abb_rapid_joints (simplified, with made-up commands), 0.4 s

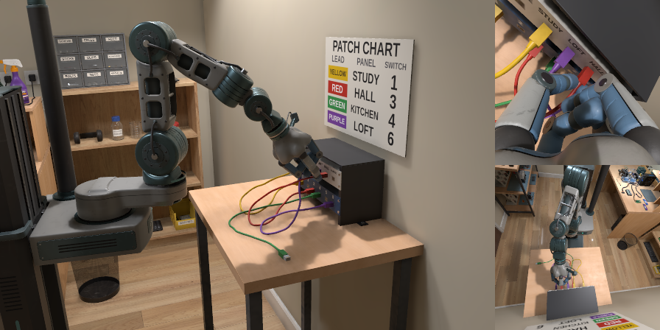R joints 8 10 -7 137 -15 14 74, 622 -62 977, 61 7 -79, 12 -99 0, 2, tips 0 -11 158, -15 0 129, 0 9 158, 23 0 97. Torso joints 563. Base. Camera 233 -1149 1372, 18 94 -30, 98 -20 -4
MoveAbsJ [8.1,9.8,-6.8,136.9,-15.2,14.3,73.6], v10, fine, tool0;
g_MoveTo 1.8;
Set_thumb [0.0,-11.3,158.0];
Set_index [-14.9,0.0,129.4];
Set_middle [0.0,9.5,158.1];
Set_ring [22.7,0.0,96.7];
Set_torso [562.9];
Set_base [0.0,0.0,0.0];

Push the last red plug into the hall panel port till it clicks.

MoveAbsJ [8.2,9.8,-6.8,137.1,-15.3,14.3,73.5], v10, fine, tool0;
g_MoveTo 27.9;
Set_thumb [0.0,-26.2,155.4];
Set_index [-17.8,0.0,126.8];
Set_middle [0.0,21.5,158.2];
Set_ring [23.5,0.0,98.3];
Set_base [-0.1,0.0,0.0];
